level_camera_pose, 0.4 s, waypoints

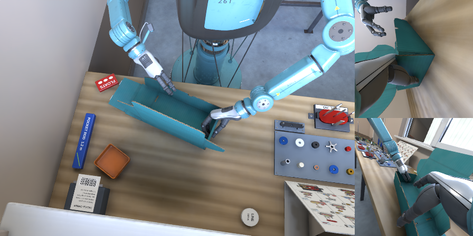R -41 858 453, 44 89 -10, 40 -30 -87, 96, tips 15 -13 123, 21 102 126, 4 106 125. L 134 939 268, -23 75 -62, 95 5 -30, 4, tips 13 -47 124, 22 -64 124, 4 -68 124. Base. Camera 969, 0 94 33, 100 0 0
R490715363544589490540470413096t500500500i500500500m500500500 L534735317477575438595505470004t500500500i500500500m500500500 B500500500

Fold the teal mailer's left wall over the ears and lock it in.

R511724364533593481552465422096i500504498m500500499 L534735317477574437595504470000t503474487i499516495m501503498
